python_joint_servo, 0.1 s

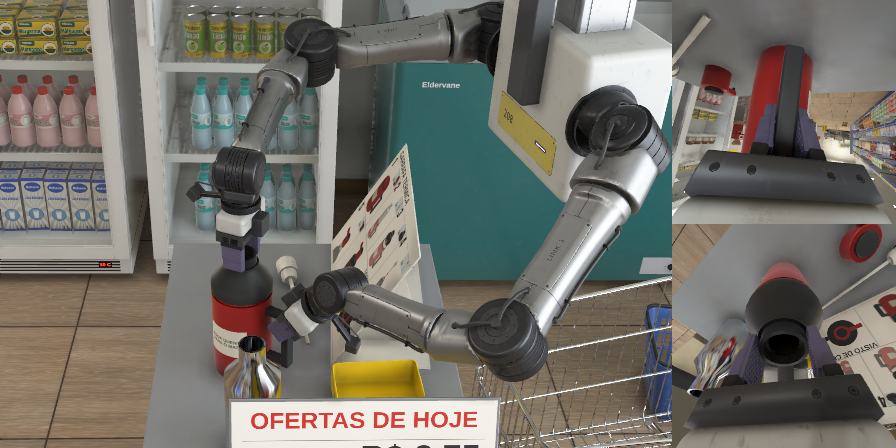R joints 89 11 -107 68 95 -74 -83, 611 -29 254, 0 0 -100, -64 -77 0, 53. L joints 51 30 -81 93 -138 41 -158, 553 37 128, 44 -50 -74, 75 66 0, 22. Torso joints 475. Base. Camera 958 1407 1281, -29 -79 -54, -95 32 4
right.servo_j([1.547, 0.186, -1.864, 1.186, 1.663, -1.285, -1.454])
right.gripper.move(0.053)
left.servo_j([0.893, 0.526, -1.408, 1.623, -2.414, 0.716, -2.764])
left.gripper.move(0.022)
torso.move(0.475)
base.move(0.000, 0.000, 0.000)

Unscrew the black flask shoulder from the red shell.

right.servo_j([1.542, 0.190, -1.843, 1.190, 1.650, -1.302, -1.967])
right.gripper.move(0.043)
left.servo_j([0.895, 0.528, -1.405, 1.629, -2.414, 0.719, -2.760])
left.gripper.move(0.000)
torso.move(0.473)
